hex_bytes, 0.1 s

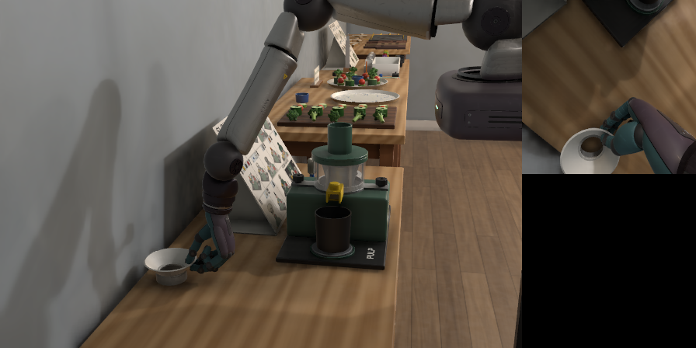R -155 564 1178, -73 68 6, 68 73 -5, 0, tips 15 37 125, 24 51 126, 7 52 126, -10 40 66, -21 39 59. Base. Camera 603, -1 30 95, 100 3 0

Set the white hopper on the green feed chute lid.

80B79A78B80B800814FFF8068357E97F77EB7FB7FF7E67F38008008008068007F2800800800
